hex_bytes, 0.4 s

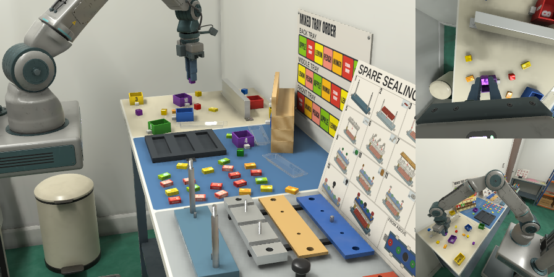R -68 470 1828, 1 100 1, 48 0 -88, 17. Base. Camera 558, -1 36 93, 100 3 0

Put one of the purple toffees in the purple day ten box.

6578518747F67F07D5E2E800800800
